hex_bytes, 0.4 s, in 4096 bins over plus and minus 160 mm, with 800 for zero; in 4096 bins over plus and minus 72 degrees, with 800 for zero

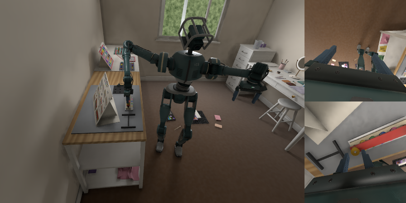R -158 793 1092, -1 100 0, 6 0 100, 38. L 605 506 770, 0 100 0, -99 0 14, 110. Base. Camera 906, 4 59 81, 100 -7 0

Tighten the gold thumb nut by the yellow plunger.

80A805545800800800A82800800800800800800000800800800
